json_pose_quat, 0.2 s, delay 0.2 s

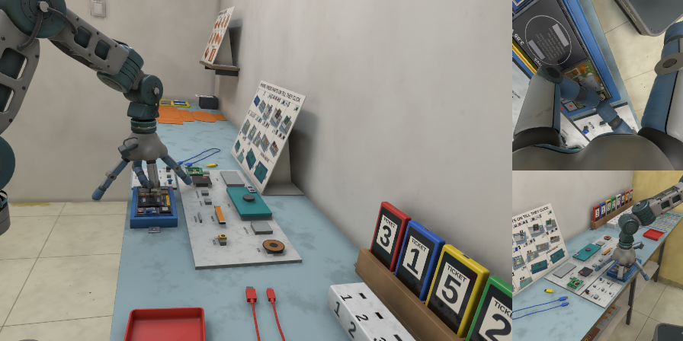R 493 0 18, 4 0 -100, 3 100 0, 1, tips 0 -10 127, 118 0 144, 0 10 127, -118 0 143. Camera 178 -834 389, 60 74 -31, 80 -60 11
{"arm": {"position": [0.493, 0.000, 0.018], "rotation": [0.019, 0.014, 1.000, -0.002], "gripper": 0.001, "thumb": [0.000, -0.010, 0.127], "index": [0.118, 0.000, 0.144], "middle": [0.000, 0.010, 0.127], "ring": [-0.118, 0.000, 0.143]}}

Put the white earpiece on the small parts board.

{"arm": {"position": [0.493, -0.001, 0.020], "thumb": [0.000, -0.009, 0.127], "index": [0.116, 0.000, 0.145], "middle": [0.000, 0.008, 0.126]}}
